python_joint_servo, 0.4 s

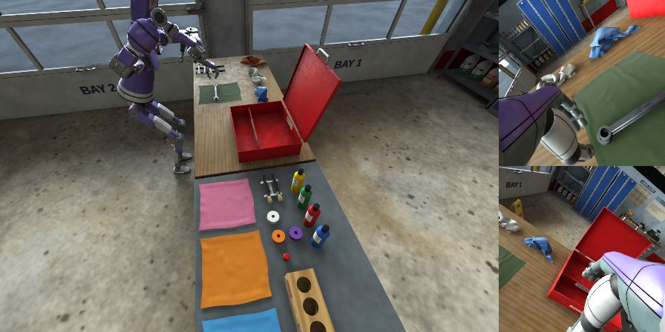R joints 32 106 35 99 104 -90 17, 409 -412 1266, 0 0 -100, 100 0 0, 96, tips 15 -12 123, 21 106 124, 4 106 125, -13 107 122. L joints 109 36 -92 127 43 -89 92, 465 53 934, 1 0 -100, -100 -1 -1, 29, tips 15 -25 124, 21 -69 125, 4 -69 125, -12 -70 122. Torso joints 418. Base. Camera 578 -1569 1734, 6 64 -76, 99 -12 -2
right.servo_j([0.564, 1.852, 0.608, 1.720, 1.811, -1.568, 0.305])
right.gripper.move(0.096)
right.move_thumb(0.015, -0.012, 0.123)
right.move_index(0.021, 0.106, 0.124)
right.move_middle(0.004, 0.106, 0.125)
right.move_ring(-0.013, 0.107, 0.122)
left.servo_j([1.900, 0.637, -1.607, 2.212, 0.751, -1.557, 1.600])
left.gripper.move(0.029)
left.move_thumb(0.015, -0.025, 0.124)
left.move_index(0.021, -0.069, 0.125)
left.move_middle(0.004, -0.069, 0.125)
left.move_ring(-0.012, -0.070, 0.122)
torso.move(0.418)
base.move(0.000, 0.000, 0.000)

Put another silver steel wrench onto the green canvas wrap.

right.servo_j([0.565, 1.853, 0.608, 1.720, 1.811, -1.569, 0.305])
left.servo_j([1.909, 0.981, -1.616, 2.345, 0.759, -1.407, 1.451])
